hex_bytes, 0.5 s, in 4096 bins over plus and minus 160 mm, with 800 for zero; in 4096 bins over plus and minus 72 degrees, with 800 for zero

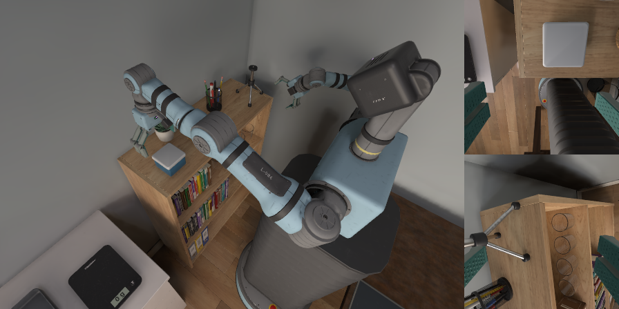R 278 680 945, -37 77 52, 54 63 -56, 120. L -214 566 512, 0 100 0, 60 0 80, 120. Camera 1834, 3 77 64, 100 -5 0

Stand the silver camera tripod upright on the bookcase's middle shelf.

8176A89179FA9F63CD0008007FF800800800800000
